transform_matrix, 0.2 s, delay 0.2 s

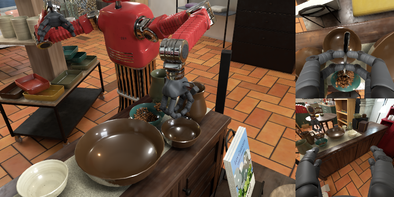R 505 -7 323, 47 79 -40, 86 -52 -1, 126, tips 18 -74 147, 18 74 147, -18 74 147, -18 -74 147. L 492 663 128, -2 6 -100, 98 -17 -3, 4, tips 18 11 130, 18 -8 129, -18 -8 130, -18 9 131. Camera 1085 1054 619, -64 -57 -51, -64 77 -5
right matrix: 0.213 0.855 0.472 0.505 0.335 -0.518 0.787 -0.007 0.918 -0.010 -0.397 0.323; gripper: 0.126; thumb: 0.018 -0.074 0.147; index: 0.018 0.074 0.147; middle: -0.018 0.074 0.147; ring: -0.018 -0.074 0.147
left matrix: 0.172 0.985 -0.019 0.492 0.984 -0.171 0.057 0.663 0.053 -0.028 -0.998 0.128; gripper: 0.004; thumb: 0.018 0.011 0.130; index: 0.018 -0.008 0.129; middle: -0.018 -0.008 0.130; ring: -0.018 0.009 0.131

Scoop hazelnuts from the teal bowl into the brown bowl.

right matrix: 0.212 0.856 0.472 0.505 0.336 -0.517 0.787 -0.007 0.918 -0.009 -0.397 0.324
left matrix: 0.154 0.988 -0.001 0.496 0.961 -0.150 0.231 0.744 0.228 -0.036 -0.973 0.134; gripper: 0.000; thumb: 0.018 0.009 0.128; index: 0.018 -0.005 0.128; middle: -0.018 -0.006 0.130; ring: -0.018 0.005 0.128
